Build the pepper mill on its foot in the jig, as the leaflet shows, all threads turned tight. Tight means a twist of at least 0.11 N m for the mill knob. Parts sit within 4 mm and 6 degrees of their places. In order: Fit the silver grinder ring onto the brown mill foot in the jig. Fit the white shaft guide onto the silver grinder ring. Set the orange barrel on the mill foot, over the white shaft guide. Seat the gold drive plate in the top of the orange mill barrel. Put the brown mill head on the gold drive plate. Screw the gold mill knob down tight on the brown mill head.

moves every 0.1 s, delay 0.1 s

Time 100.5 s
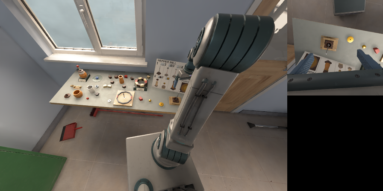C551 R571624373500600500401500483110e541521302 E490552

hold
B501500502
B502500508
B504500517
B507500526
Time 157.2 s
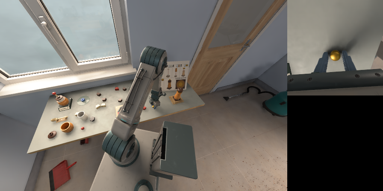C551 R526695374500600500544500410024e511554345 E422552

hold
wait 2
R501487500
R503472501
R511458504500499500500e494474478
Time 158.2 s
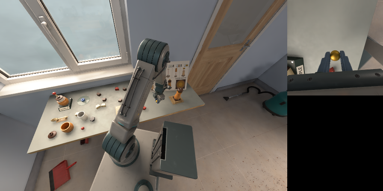C551 R538673378499600500546500411024e512543333 E422552

R550467520500498499500
R550467520500498500500
R550467520500498500500
R550468520500497500500
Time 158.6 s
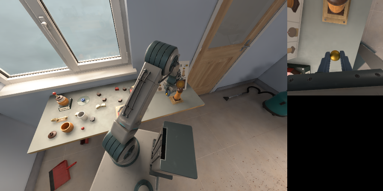C551 R562657388499600500549500413024e519546331 E422552

R548470519500496499500
R543475517500495499500
R536481514501493500500
R526491510501491500500
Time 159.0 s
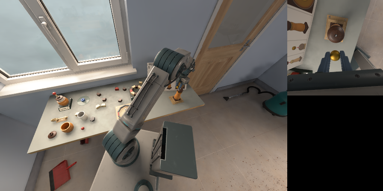C551 R581646395499600500556500417024e527554333 E422552

R516499506500490500500
hold
R502500501500498499500
hold
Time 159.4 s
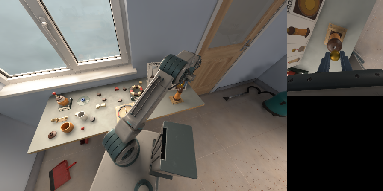C551 R585646396499600499563500423024e530558334 E422552

R499500500
R499502500
R500508500
R500514500
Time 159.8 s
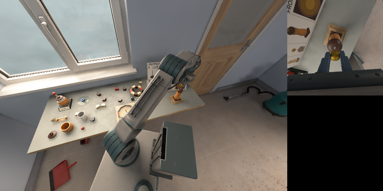C551 R585647396500600499564500423024e530558334 E422552

R500518501e509508498
R500517501
R501513500
R500508500
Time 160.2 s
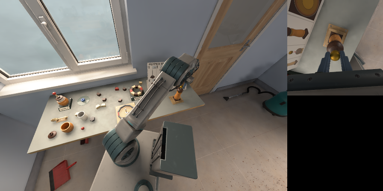C551 R585654397500600499564500423024e533561334 E421552

R500505500
R500504499
R500503500
hold
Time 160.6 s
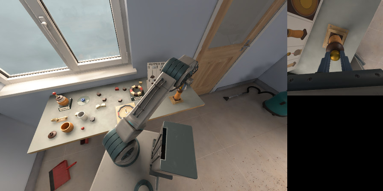C551 R585656397500600500564500423024e533562334 E421552

hold
R500502500500517500500
R500502500500534500500
R499502500500547500500
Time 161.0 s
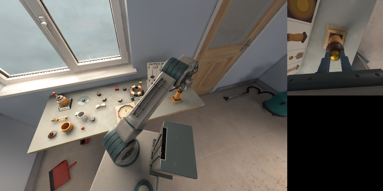C551 R585656397500600500543500410024e532562336 E422552

R499502501500555500500
R500502501500558500500
R500502501500559500500
R500502501500559500500
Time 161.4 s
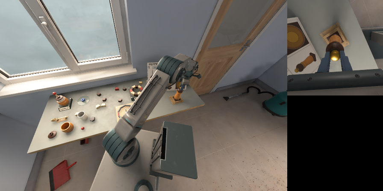C551 R585656397500600500462500407024e528562340 E422552

R500502501500559500500
R500502501500559500500
R499502501500559500500
R499502501500559500500
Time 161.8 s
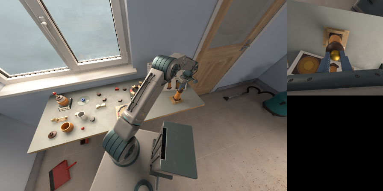C551 R585656397500600500405500469024e523562344 E422552

R500502501500559500500
R500502501500559500500
R500502501500559500500
R500503501500559500500
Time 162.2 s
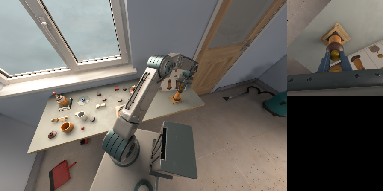C551 R585656397500600500421500562024e518564348 E422552

R499503501500559500500
R499503501500559500500
R500503501500559500500
R500503501500559501500
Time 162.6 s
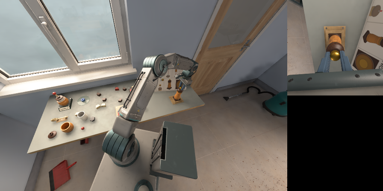C551 R585656397501600500485500599024e514567352 E422552

R499503501500559501500
R499503501500559500500
R499503500499559500500
R500503500499559500500
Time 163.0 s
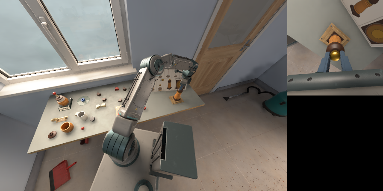C551 R585656397500600500574500567024e511570356 E422552

R500503501500559500500
R499503500500559500500
R499503500499559501500
R499503501499559501500e494515509
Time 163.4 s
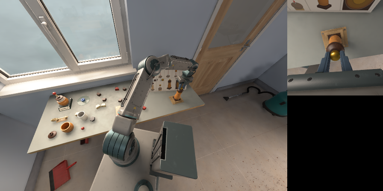C551 R585656397500600500599500487024e508574359 E422552

R499503501500559500500
R499503501500559500500
R499503501500556501500
R499503501499541501500
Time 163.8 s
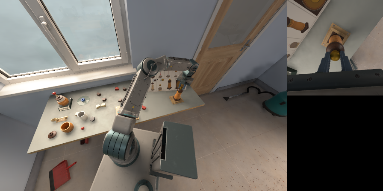C551 R585655397500600500564500423024e506578362 E422552

R499503501499524500500
R499503501500511500500
hold
hold
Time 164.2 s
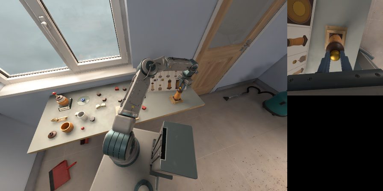C551 R585655397500600500546500411024e505579363 E422552

R499503500500500500510
R499503500500500500509
R500503501
hold
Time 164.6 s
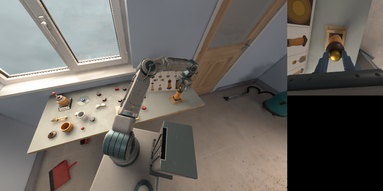C551 R585656397500600500546500411033e505579362 E422552

hold
hold
R500499499500483500500
R500498499500465500500
R499497500500453500500e503492496
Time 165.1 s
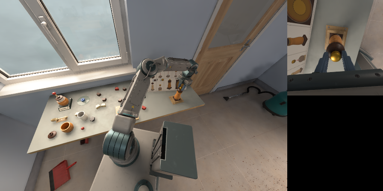C551 R585656396500600500560500420033e506578362 E422552

R499497500501446500500
R500499500501442500500
R500499500500441500500
R500499500500441500500e505493495
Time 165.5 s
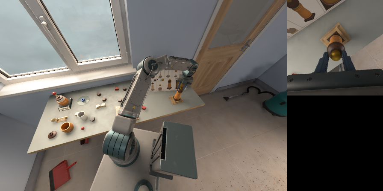C551 R585656397500600500599500488033e508574359 E422552

R500499500500441500500
R500500500501441500500
R500500500501441500500
R500500500500441500500
